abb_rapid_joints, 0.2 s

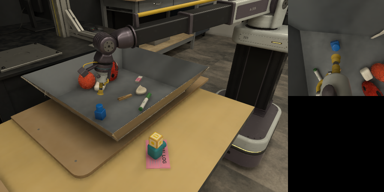R joints 18 86 220 231 0 -74 143, 968 -303 113, 19 -7 -98, 31 -94 13, 40. Torso joints 480. Camera 1387 268 519, -65 -55 -52, -64 77 -1
MoveAbsJ [18.2,85.8,219.7,230.8,-0.4,-74.2,143.1], vmax, fine, tool0;
g_MoveTo 40.0;
Set_torso [480.4];

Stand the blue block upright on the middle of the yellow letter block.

MoveAbsJ [18.3,85.5,225.5,236.5,-0.2,-76.2,143.1], vmax, fine, tool0;
